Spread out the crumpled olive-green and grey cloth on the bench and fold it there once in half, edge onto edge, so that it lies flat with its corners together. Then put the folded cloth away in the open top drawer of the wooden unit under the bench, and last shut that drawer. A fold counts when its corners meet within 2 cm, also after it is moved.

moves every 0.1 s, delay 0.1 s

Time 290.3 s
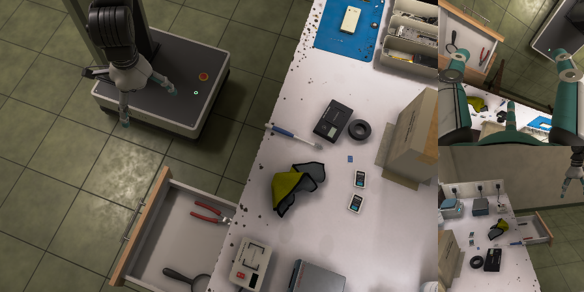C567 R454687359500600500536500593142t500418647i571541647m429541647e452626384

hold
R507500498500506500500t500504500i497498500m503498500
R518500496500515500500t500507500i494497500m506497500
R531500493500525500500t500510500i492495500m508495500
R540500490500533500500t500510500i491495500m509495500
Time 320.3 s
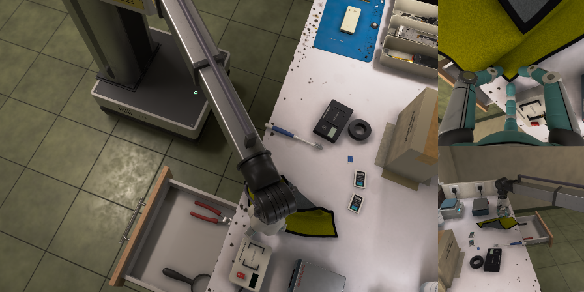C567 R533739289500600500519500402032t500476646i520512646m478512647e523678312

Ri504501501
Ri502500501m502499500
Rt500503501i498498501m505498500
Rt500504500i497498500m505497499
Rt500505500i496497500m505497499
Rt500505500i496497500m505497500
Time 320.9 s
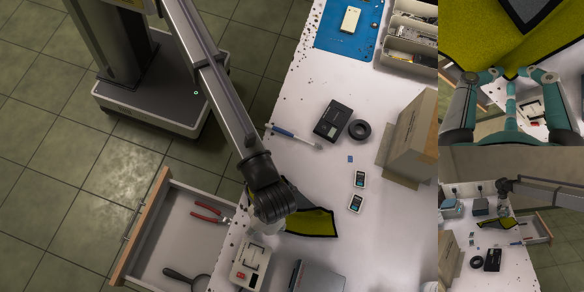C567 R533739289500600500519500402027t500479647i518511646m482511647e523678312

Rt500504500
Rt500504500i497498500m504498500
Rt500504501i497498501m505497500
Rt500504501i497498501m505497500
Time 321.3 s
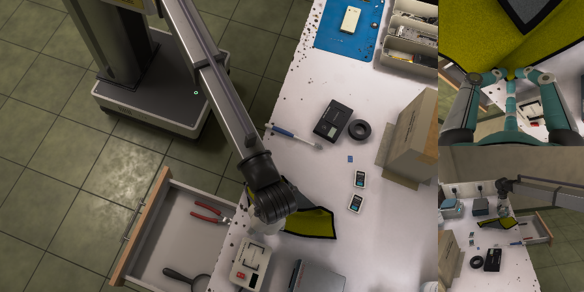C567 R533739289500600500519500402016t500484646i514508646m486508647e523678312

Rt500504500i497498500m505497499
Rt500499500i496497500m506496499
Ri496498500m506496499
Ri496498500m506496499
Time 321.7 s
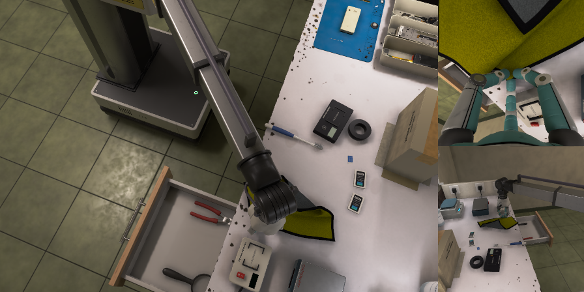C567 R533739289500600500519500402009t500488646i511506647m489506648e523678312

Ri500501500m505498499
Rt500508497i489495494m513494492
Rt500518491i477488484m525487482
Rt500526484i468483473m534481470
Rt500525484i470485474m535481469
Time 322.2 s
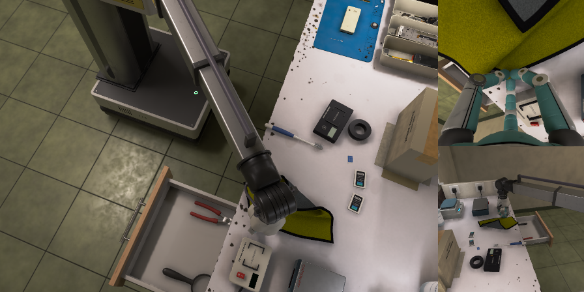C567 R533739289500600500519500402002t500490646i506499643m491505648e523678312

Ri473489477
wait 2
R501499501497500506500t500524484
R502498503495501513500i474489478
R503495505493502521500
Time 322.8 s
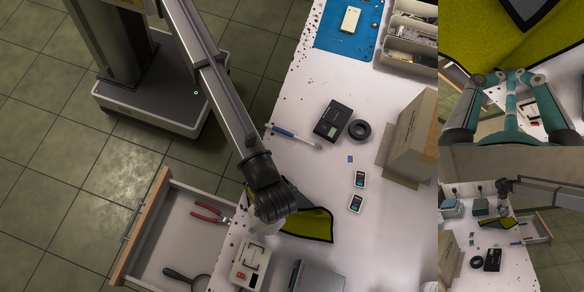C567 R533739289498600499519500402000t500490645i504498642m492505647e524678313

R503490506491503525500
R503484509489505527500
R503477514487508526500
R502472526482515524500
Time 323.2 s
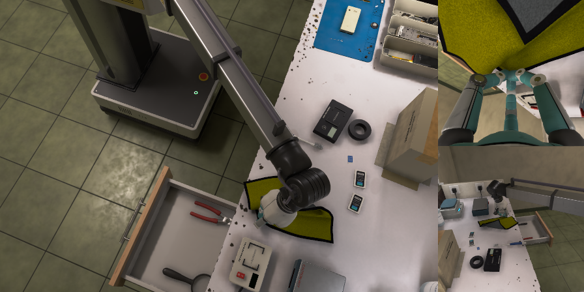C567 R533736292467594488516493402000t500490645i504498642m492505647e541678321

R501469537478521521500
R500471537479520516500
R500478527483515511500
R500488514490508506500
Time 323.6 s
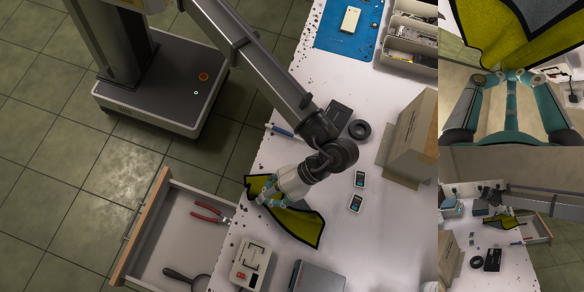C567 R533724304438575477498469405000t500490645i504498642m492506648e557678338

R500495505
hold
hold
hold
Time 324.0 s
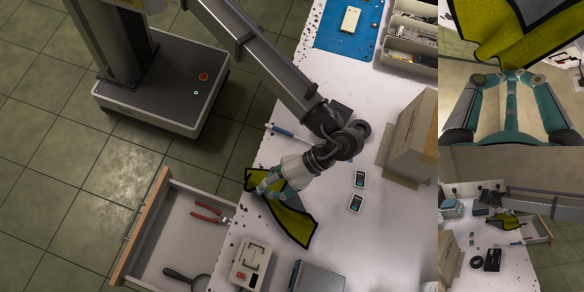C567 R532721307432569475493460409000t500490645i504498642m493506648e559678343

R492502511497504497500
R482504524494508494500
R472506537491512492500
R467508543489515490500
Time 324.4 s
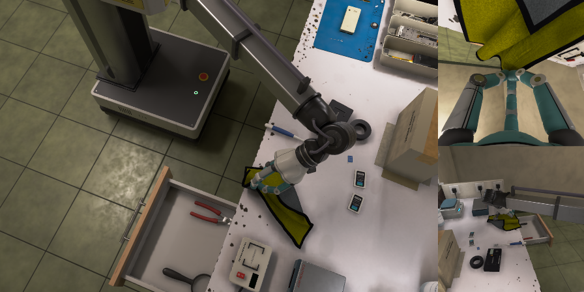C567 R526722315435572477481455413000t500490645i504498642m493506648e552678350

R464510547488517489500
R462510546489517488500
R457514541493515485500
R451518535496513482500
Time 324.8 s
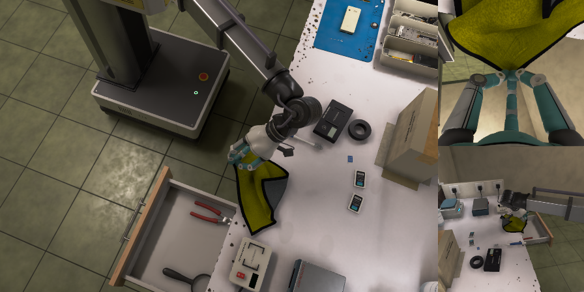C567 R513726331441578479458448426000t500490645i505498642m493506647e538678363

R446520531499512480500
R448519528500511481500
R458515522501509484500
R470510515501507488500
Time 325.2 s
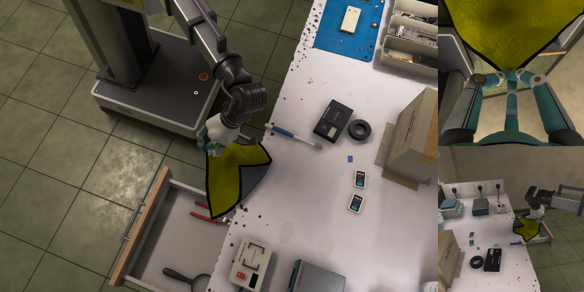C567 R491734345463592487432463436000t500490645i505498642m494506647e503678376

R485504508
R494501503
R500500500
hold
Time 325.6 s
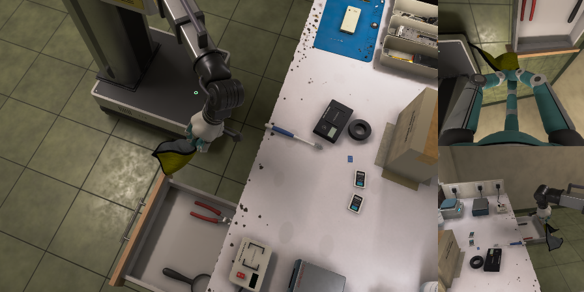C567 R487736347467594488428467438000t500490645i505498642m494506647e497678377

R500500500500500500500
hold
R500500500
hold
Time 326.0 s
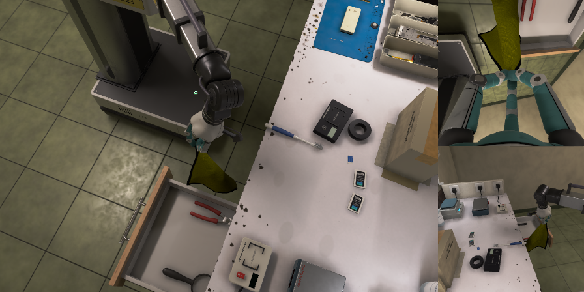C567 R487736347468594488428468438000t500490645i505498642m494506647e497678377

hold
hold
hold
hold
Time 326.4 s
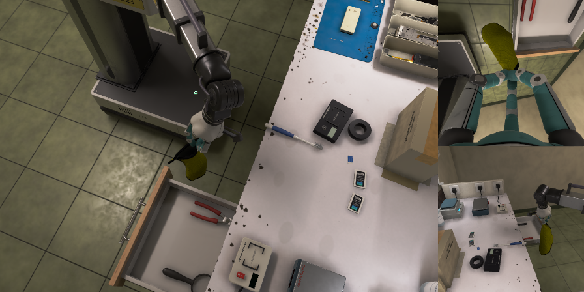C567 R487736347467594488428468438000t500490645i505498642m494506647e497678377

hold
hold
hold
hold
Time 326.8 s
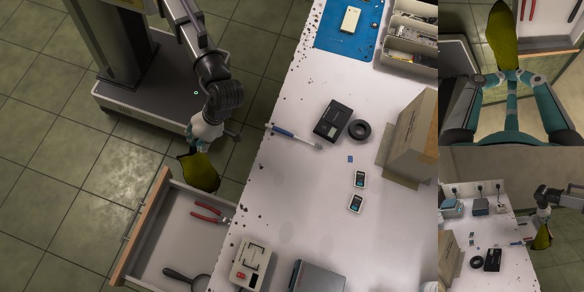C567 R487736347467594488428467438000t500490645i505498642m494506647e497678377

hold
hold
hold
hold
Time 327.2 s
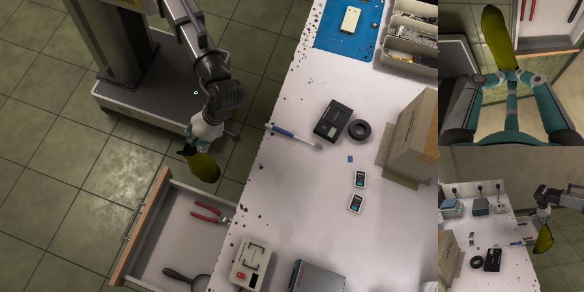C567 R487736347467594488428467438000t500490645i505498642m494506647e497678377

hold
hold
hold
hold
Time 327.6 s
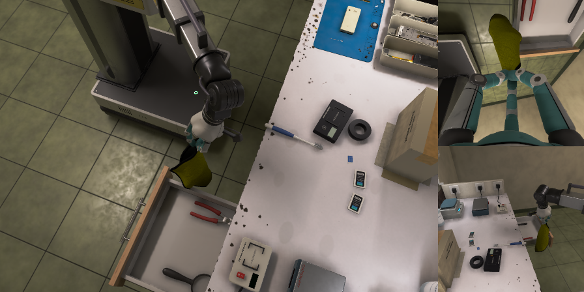C567 R487736347467594488428467438000t500490645i505498642m494506647e497678377

hold
hold
hold
hold
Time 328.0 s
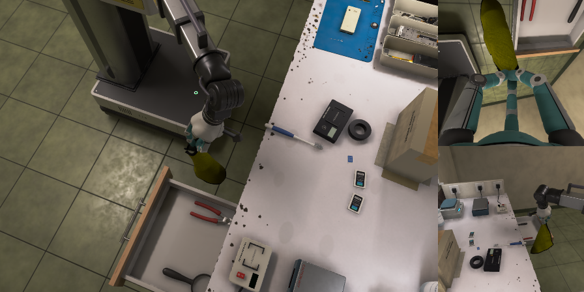C567 R487736347467594488428467438000t500490645i505498642m494506647e497678377

hold
hold
hold
hold
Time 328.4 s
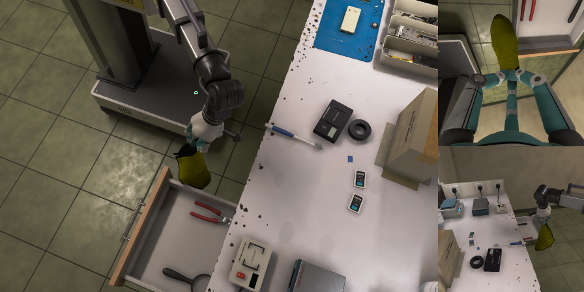C567 R487736347467594488428467438000t500490645i505498642m494506647e497678377

hold
hold
hold
hold
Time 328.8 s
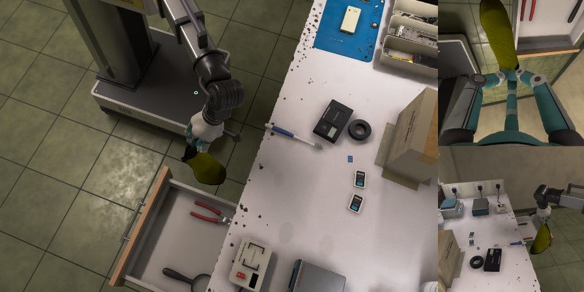C567 R487736347467594488428468438000t500490645i505498642m494506647e497678377

hold
hold
hold
hold
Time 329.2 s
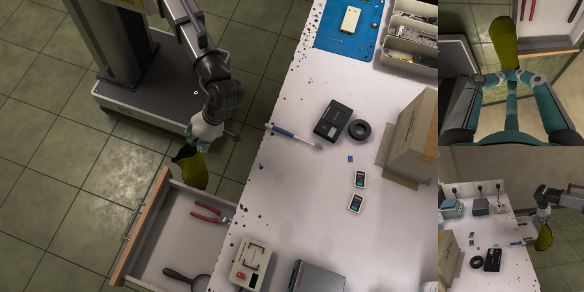C567 R487736347467594488428467438000t500490645i505498642m494506647e497678377

hold
hold
hold
hold
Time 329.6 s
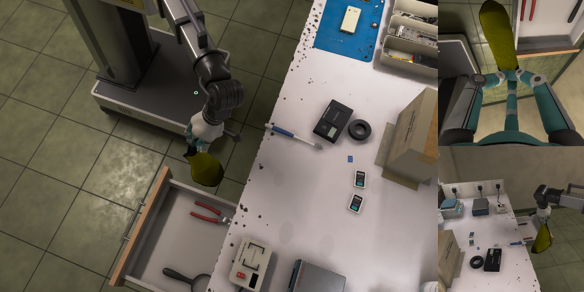C567 R487736347467594488428467438000t500490645i505498642m494506647e497678377

hold
hold
hold
hold
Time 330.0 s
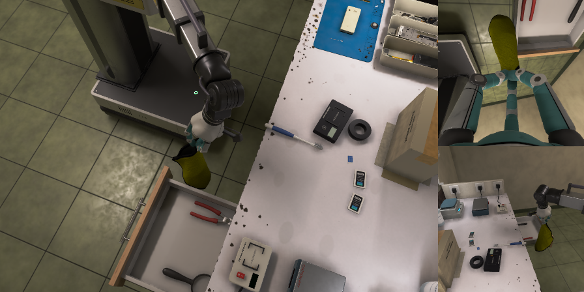C567 R487736347467594488428467438000t500490645i505498642m494506647e497678377

hold
hold
hold
hold
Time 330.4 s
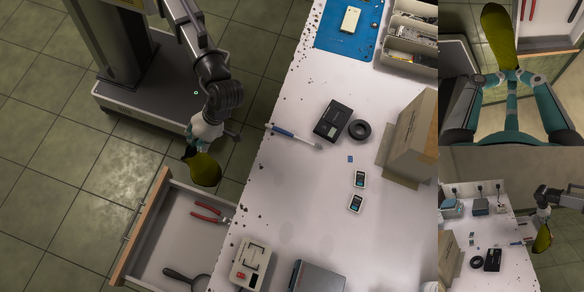C567 R487736347467594488428467438000t500490645i505498642m494506647e497678377

hold
hold
hold
hold
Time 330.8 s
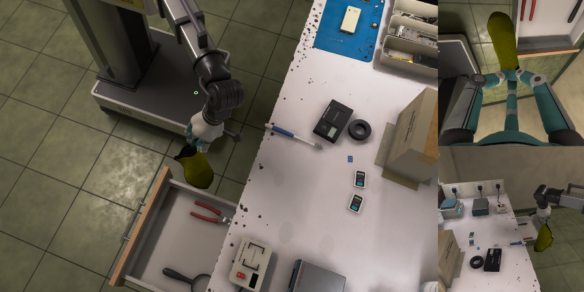C567 R487736347467594488428467438000t500490645i505498642m494506647e497678377

hold
hold
hold
hold
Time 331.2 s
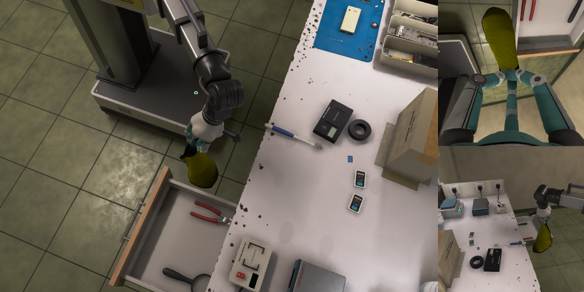C567 R487736347467594488428467438000t500490645i505498642m494506647e497678377

hold
hold
hold
hold
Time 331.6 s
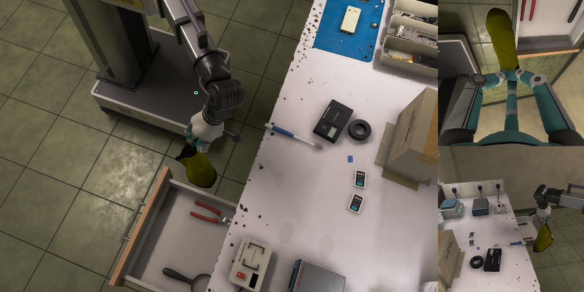C567 R487736347467594488428467438000t500490645i505498642m494506647e497678377

hold
hold
hold
hold
